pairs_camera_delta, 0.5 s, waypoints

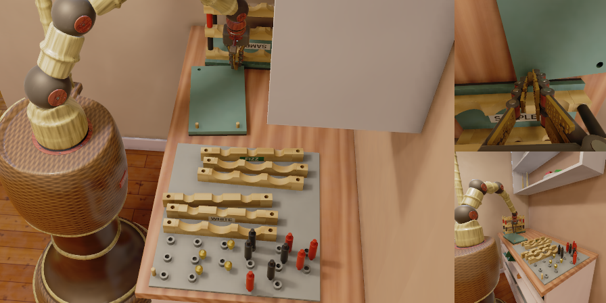R 34 -332 2167, 1 49 87, -100 -7 6, 9. Base. Camera 1484, -1 -65 -76

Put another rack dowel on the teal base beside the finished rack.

position x=-5 y=+22 z=+19 rotation rx=-1.0 ry=-0.4 rz=+0.5 grip=-9 | base forward=+0 left=+0 turn_left=+0.0
